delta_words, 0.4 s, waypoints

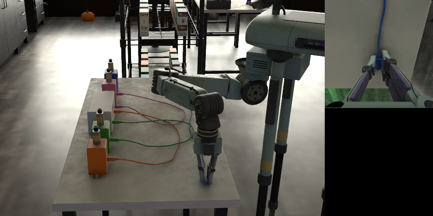R 139 773 1226, 0 100 -2, 100 0 4, 11. Base. Camera 793, 0 40 92, 100 0 0

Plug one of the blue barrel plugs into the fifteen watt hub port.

R left 6 up 53 away 8 cw 8 close 11 B500500500
